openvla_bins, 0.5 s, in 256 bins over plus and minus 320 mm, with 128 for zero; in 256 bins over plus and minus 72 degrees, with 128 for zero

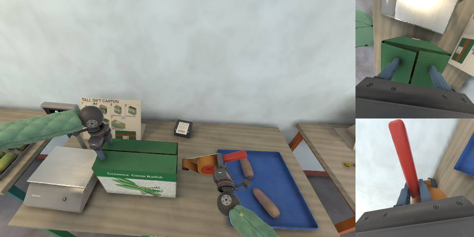R 208 190 771, 6 -67 74, 48 67 57, 22. L -342 147 765, -2 73 68, 6 -68 73, 79. Base. Camera 915, 2 -74 -68

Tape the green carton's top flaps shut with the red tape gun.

119 128 129 129 128 128 0 128 130 130 128 128 128 185 128 128 128
